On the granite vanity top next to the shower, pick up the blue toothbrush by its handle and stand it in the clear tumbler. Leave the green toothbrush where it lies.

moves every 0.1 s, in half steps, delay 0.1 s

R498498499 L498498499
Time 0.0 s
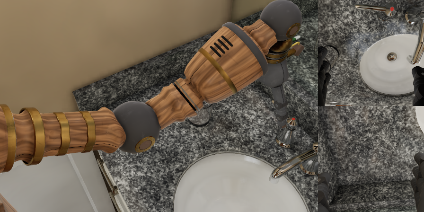C551 R608669284500600500453500588126t500425645i523574647m500574647r477574647e536638245 L551670388500600500547500412126t500576645i523426647m500426647r477426647e480639350

R497498501 L498498499i500498499r500498499
R499498497 Li500490495r500490495
L501500498i500486493r500486493
R500500500 Li500480489r500480489
Li500485491r500485491
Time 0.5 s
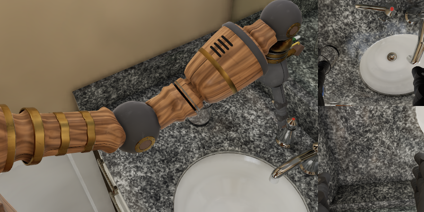C551 R608669284500600500453500588126t500425645i523574647m500574647r477574647e536639245 L551670388500600500548500412126t500576645i523412640m500426647r477412640e480639350

Li500487491r500487491
Li500491493r500491493
hold
Lt500499500m500501500
L487506506501500498500t500491500m500509500
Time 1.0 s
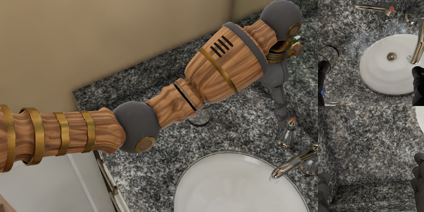C551 R608669284500600500453500588126t500425645i523574647m500574647r477574647e536639245 L551670388500600500548500412126t500576645i523398630m500426647r477398630e480639350

L471516518501500496500t500488500m500512500
L451528528504500495500t500489500m500511500
L432536537504502493500t500491499m500511499
L419538537504502495500t500493500m500511500
L416534534503502497500t500493500m500511500
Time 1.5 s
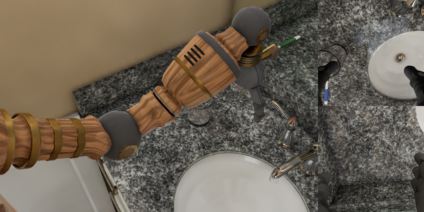C551 R608669284500600500453500588126t500425645i523574647m500574647r477574647e536639245 L537678396505600503547501412099t500561645i523398630m500444647r477398630e466652353

L415532529503502497500t500494500m500512500
L414532527503502499500t500493500m500512496
L412532524502504501500t500492499m500512491
L412534520501504503500t500492500m500513485
L413540516499504502500t500491499m500511488
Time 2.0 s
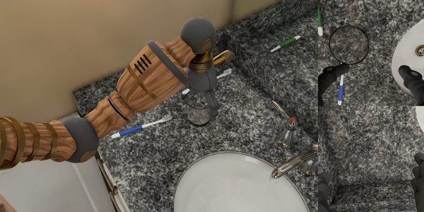C551 R608669284500600500453500588126t500425645i523574647m500574647r477574647e536638245 L512687403506600506544502410070t500551645i523398630m500464638r477398630e440662360

L414544514497506501500t500491495m500510492
L415546511497506503500t500490492m500503498
L422548509496506505500t500491489m500504499
L424550507496506505500t500488487m500504500
L422548509496508505500t500489491
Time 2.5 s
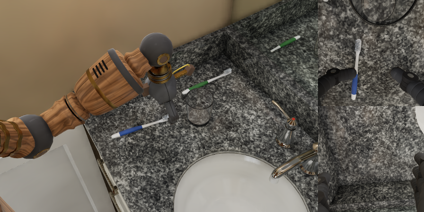C551 R608669284500600500453500588126t500425645i523574647m500574647r477574647e536638245 L489700406503600503539501408045t500536634i523398630m500473631r477398630e414664366

L426542508496506505500t500491495
L437532507497504503500t500498501
L452522506497504501500t500502503i500501501m500507497r500501501
L468514502t500498500i500500499m500500499r500500499
L483508501m500499500
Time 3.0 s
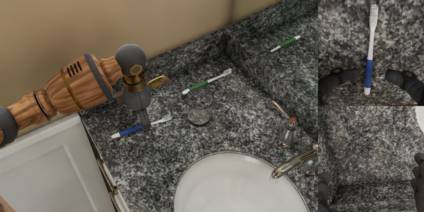C551 R607669284500600500453500588126t500425645i523574647m500574647r477574647e536639245 L474709407501600500535500406033t500530631i523398630m500479629r477398630e397659369

L494504500499500502500t500496498
L500500500i500496496m500498501r500496496
Li500496496r500496496
hold
L500508500
L500520500
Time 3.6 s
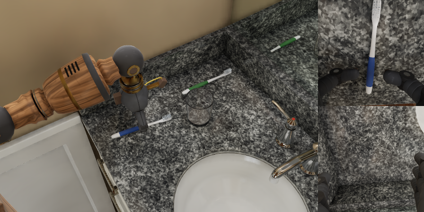C551 R608669284500600500453500588126t500425645i523574647m500574647r477574647e536639245 L473710407500600500535500406033t500526629i523401633m500476630r477401633e397660369

L500530500
L500536500i500496496r500496496
L500534500
L498526499
L498516499i500496496
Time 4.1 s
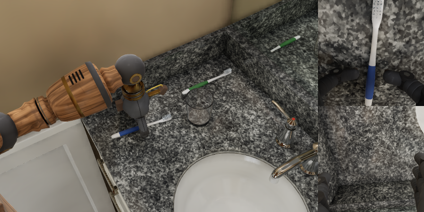C551 R608669284500600500453500588126t500425645i523574647m500574647r477574647e536639245 L473718408500600500534500406033t500526629i523402633m500476630r477402633e398662366

L500510500r500496496
L500506500i500494495r500497498
Lr500497497
L500504500i500495495
Li500498497r500497497
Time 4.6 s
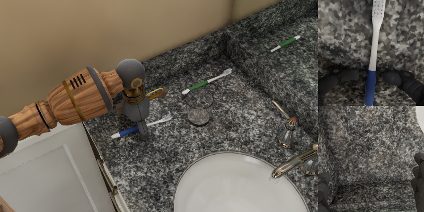C551 R608669284500600500453500588126t500425645i523574647m500574647r477574647e536639245 L473720407500600500535500406033t500526629i523399631m500476630r477400631e399663365

Li500499499m500500501r500497497
Lt500496501m500504501r500498499
hold
Lm500504501
L497504501500498500500t500497500m500505500r500501501
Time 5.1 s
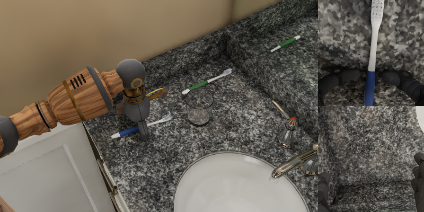C551 R607669283500600500453500588126t500425645i523574647m500574647r477574647e536639245 L473720407500600500534500406028t500524629i523399630m500478630r477396628e399663365

Lt500497500
Lm500505500
L497502501t500497500m500504500
Lt500497501m500504501
L500502500t500496501m500504501
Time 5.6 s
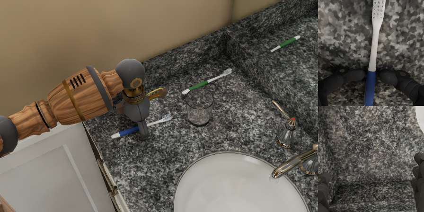C551 R608669284500600500452500588126t500425645i523574647m500574647r477574647e536638245 L473720407500600500535500406019t500521628i523399630m500484630r477397629e399663365

Lt500496500m500504500
Lt500496500m500505500
Lt500496500m500505500
Lt500496500m500505500
Lt500500499i500499499m500501499
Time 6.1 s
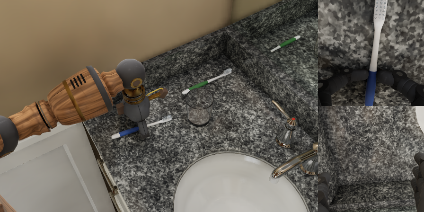C551 R608669284500600500453500588126t500425645i523574647m500574647r477574647e536639245 L473720407500600500535500406009t500516629i523399630m500489630r477397629e399663365

Lt500499498i500501501m500504497r500504504
Li500504504r500506505
R498498499 L497498501t500497499i500506505m500504498r500506505
L496490499i500507506m500504499r500506505
L501476498r500506505
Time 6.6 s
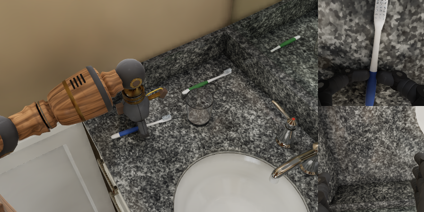C551 R607669284500600500452500588126t500425645i523574647m500574647r477574647e536639245 L473720407500600500535500406008t500516628i523402633m500490630r477401633e398663365

L506464496501500498500i500505504r500506505
L510448495504498493500
L513432498507496490500
L526422504509496484500
L540424513512496476500
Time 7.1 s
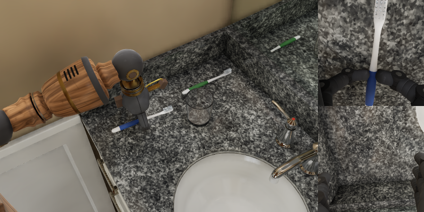C551 R608669284500600500453500588126t500425645i523574647m500574647r477574647e536638245 L476706407506600505537502407007t500516628i523408638m500490630r477408638e394658370

L553432517511498472500t500497499m500505497
L565442519512500470500
L572450519512502468500
L575456516510504468500
L574458513510504468500
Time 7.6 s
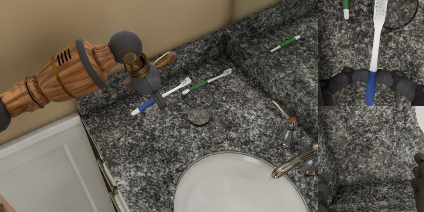C551 R608669284500600500453500588126t500425645i523574647m500574647r477574647e536639245 L492690412530594515538503408007t500515628i523408638m500491630r477408638e396655374

L571462514510502468500
L571464514511502466500
L569466514510502468500
L569468514510502468500
L570472512511504466500
